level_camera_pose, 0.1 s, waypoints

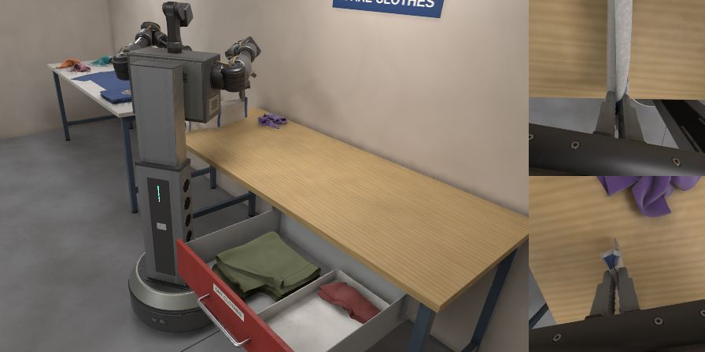R -105 642 2344, 7 100 6, 64 0 -77, 7. L -397 641 2110, 1 100 0, 45 0 -89, 6. Base. Camera 968, 2 44 90, 100 -4 0
R474661836507600506564500423007 L401660778501600500545500411006 B500500500

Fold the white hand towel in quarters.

R475665836508600506564500423005 L402665777500600500545500411006 B501500500
